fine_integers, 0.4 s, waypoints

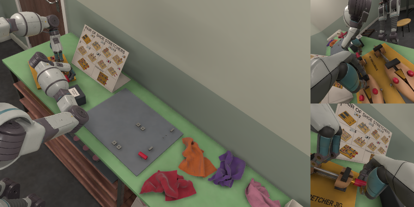R 745 145 49, 15 -4 -99, 74 -66 14, 15, tips 12 36 152, 33 69 153, 11 74 155. L 834 294 76, 1 2 -100, 52 86 2, 11, tips 20 -41 153, 33 -72 153, 9 -72 153. Base. Camera -210 -835 1303, 64 22 -74, 46 -88 13
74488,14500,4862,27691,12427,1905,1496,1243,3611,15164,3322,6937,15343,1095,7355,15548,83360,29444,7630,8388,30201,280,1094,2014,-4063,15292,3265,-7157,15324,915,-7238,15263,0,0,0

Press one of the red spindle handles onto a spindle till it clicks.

75595,16348,4853,27688,12499,1963,0,2432,7021,13961,3054,5602,14797,741,5267,14552,83004,28872,6534,8476,30281,124,35,2618,-7795,13785,3068,-5770,14827,799,-5860,14679,4,6,3
